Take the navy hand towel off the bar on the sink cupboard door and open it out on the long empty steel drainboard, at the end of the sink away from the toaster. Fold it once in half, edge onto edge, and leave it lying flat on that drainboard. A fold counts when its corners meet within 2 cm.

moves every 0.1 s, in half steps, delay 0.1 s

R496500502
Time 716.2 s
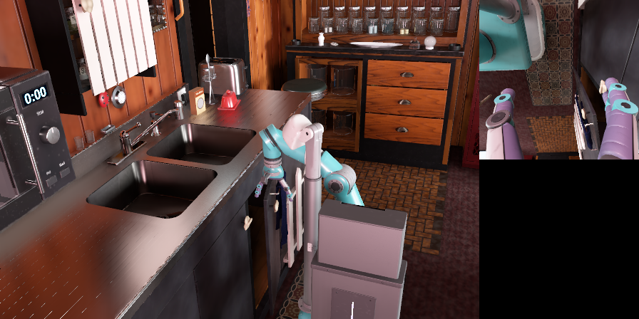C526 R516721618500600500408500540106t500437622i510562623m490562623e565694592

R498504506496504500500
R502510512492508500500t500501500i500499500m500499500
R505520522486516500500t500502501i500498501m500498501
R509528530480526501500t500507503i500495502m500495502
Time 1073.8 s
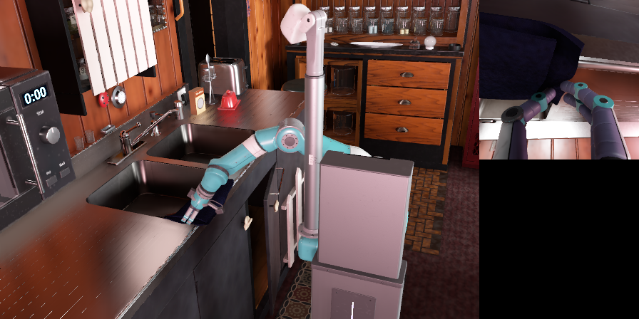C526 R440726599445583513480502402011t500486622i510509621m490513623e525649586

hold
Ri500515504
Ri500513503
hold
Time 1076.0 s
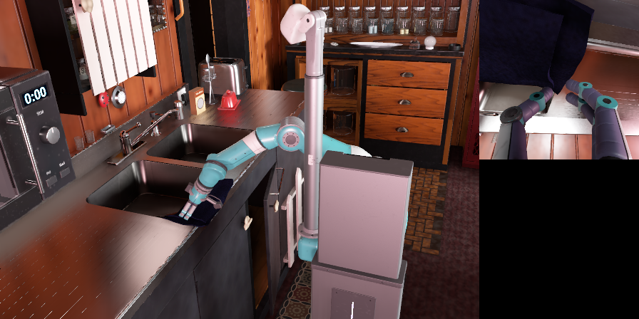C526 R439719600445582516480505402015t500485622i510515623m490515623e526648586

R488490508498500502500
R490494506
hold
hold
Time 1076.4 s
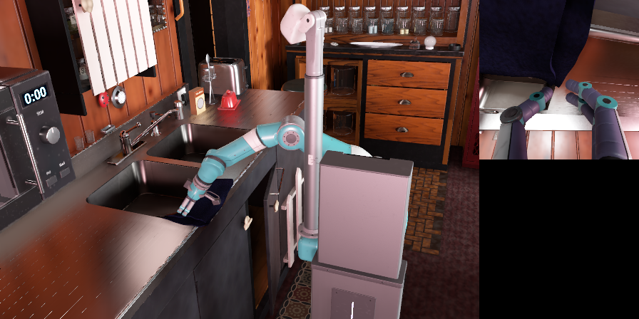C526 R438717601444582515480504402015t500485622i510514623m490515623e526647586

hold
R496504508498504500500t500497500i500503500m500503500
R500504512498506500500t500496500i500504500m500504500
R504504514498508498500t500492500i500508500m500508500
R506504516498512498500t500497500i500504500m500503500
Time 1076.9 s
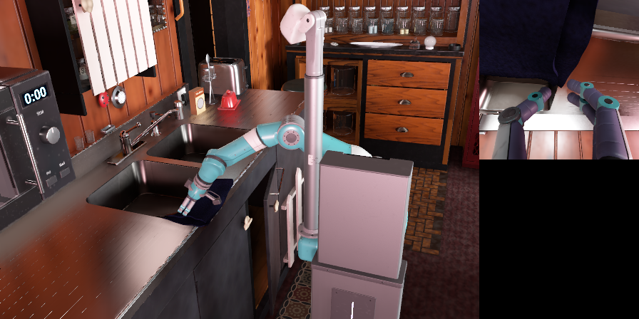C526 R439718602445582516476503403023t500481622i510518623m490518623e526647587

R505504520498514498500t500490500i500510500m500510500
R505504520500512498500t500497500i500503500m500503500
R504504518500510498500t500490500i500510500m500510500
R502504512498508500500
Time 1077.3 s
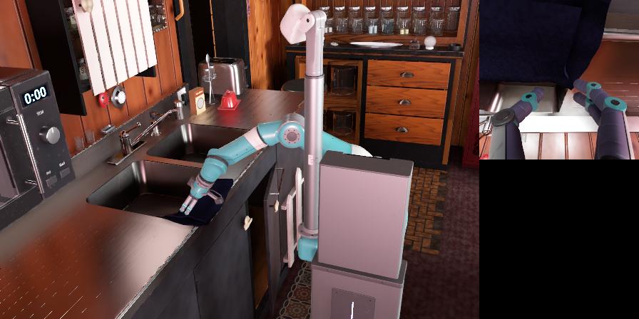C526 R441718606447583520468502405037t500474622i510525623m490525623e527646587

R498502508
hold
R494502504
Rm500501500
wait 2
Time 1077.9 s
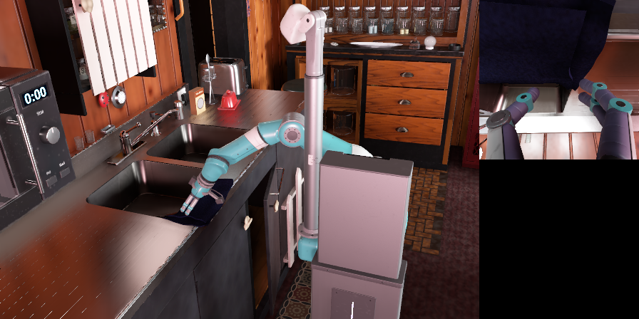C526 R442718606447583520466501406049t500468622i510531623m490531623e527645588

hold
R492506504504494496500
R488510504506486492500
R486516504508480490500
R486518504508478488500
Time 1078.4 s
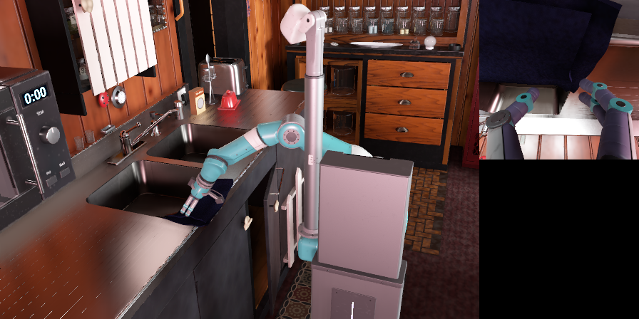C526 R441720606449584519475506403049t500468622i510531623m490531623e526648588

R488522504506482490500
R490522504504488494500
R492520506502494496500
R494514510502498498500
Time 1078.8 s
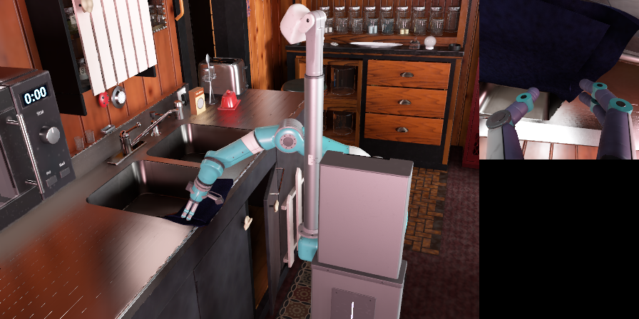C526 R440724607452586517485511402049t500468622i510531623m490531623e524651589

R498510514
R500506516
R500504516
R500504516
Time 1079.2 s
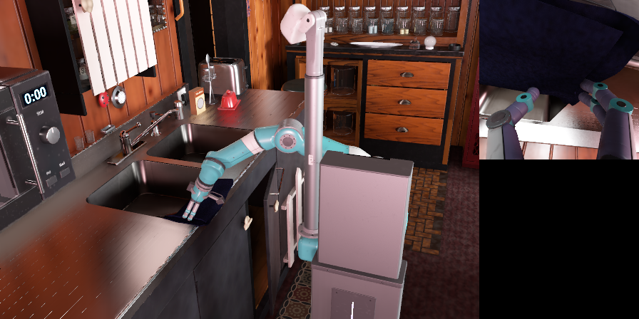C526 R442724609452586517485511402049t500468622i510532623m490531623e524651590

R500504516
R498504514
hold
hold
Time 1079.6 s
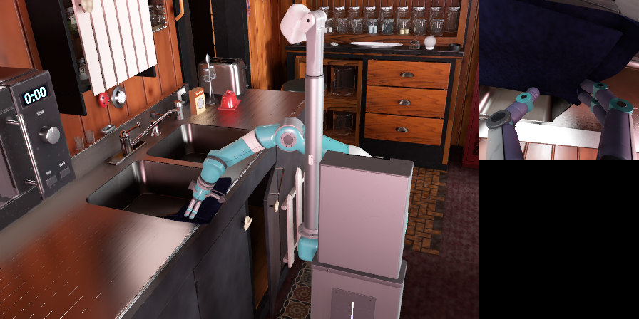C526 R443725611452586517485511402050t500468622i510532623m490531623e525650591

hold
hold
hold
Ri500499500
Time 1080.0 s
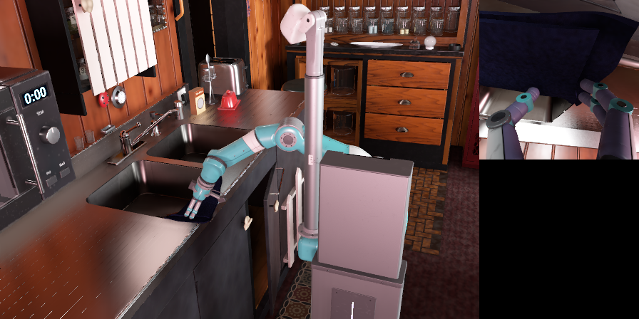C526 R443725611452586517485511402049t500468622i510532623m490531623e525650591

hold
hold
hold
hold
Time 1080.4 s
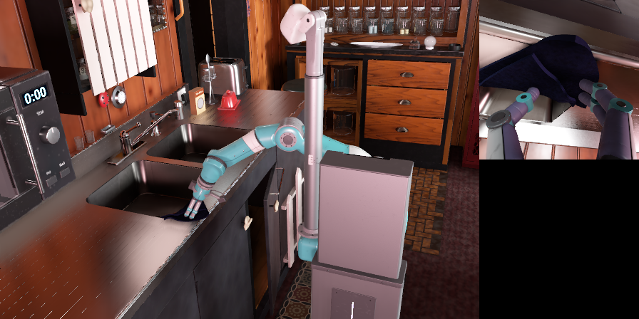C526 R442725611452586517485511402049t500468622i510531623m490531623e525650591

hold
Ri500501500
hold
hold
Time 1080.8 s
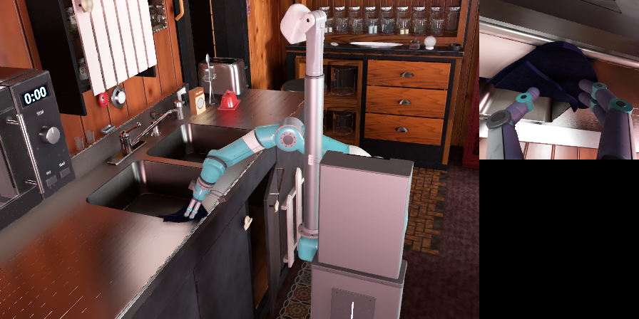C526 R442725611452586517485511402049t500468622i510531623m490531623e525650591

hold
hold
Ri500502501
hold
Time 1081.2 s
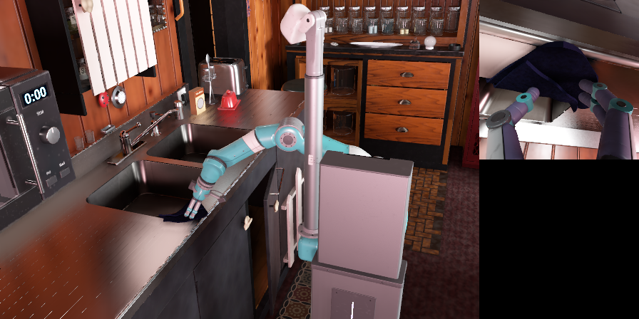C526 R442725611452586517485511402049t500468622i510531623m490531623e525650591

hold
hold
Ri500502500
hold
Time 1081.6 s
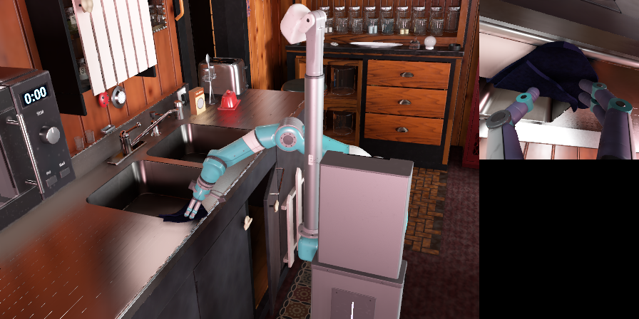C526 R442725611452586517485511402049t500468622i510531623m490531623e525650591

hold
Ri500503500
hold
R494504504500498500500t500499500i500503500m500501500
R492504504502496502500i500503500
R492502504504492504500t500498500i500504500m500502500
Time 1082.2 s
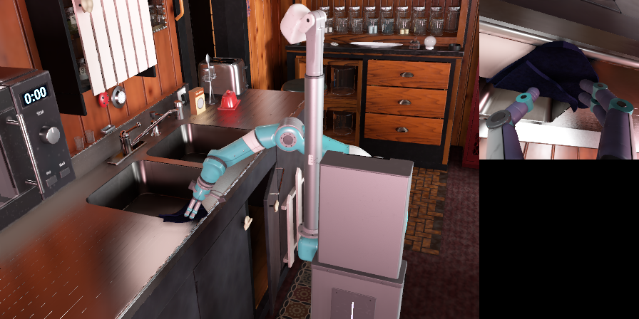C526 R442725611452586517486511402050t500468622i510532623m490532623e525650591

R492502504506488506500
R492504506506486506500t500498500i500505501m500502500
R492504506504484506500
R492504504502484506500t500498500i500505501m500502500
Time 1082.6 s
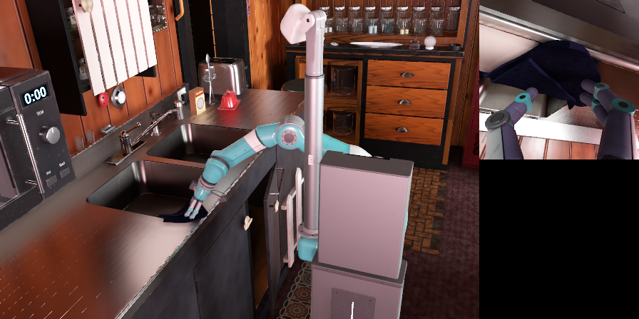C526 R442724611446583515494514401054t500466622i510534623m490533623e526649592

R492506504500484508500t500499500m500501500
R490506504498484508500t500498500i500505500m500502500
R490506506498484508500t500499500
R488506506496486506500t500499500i500505500
